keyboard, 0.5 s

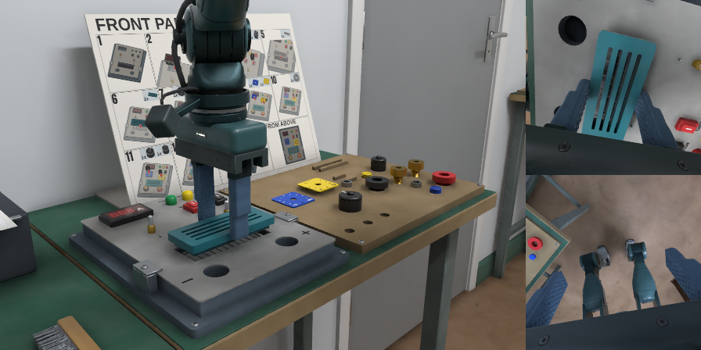R 527 -1 836, 0 100 0, 99 0 15, 110. L -50 224 539, 0 100 0, -68 0 74, 51. Base. Camera 269, 0 30 95, 100 1 0

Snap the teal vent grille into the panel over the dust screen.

L> f11 x10
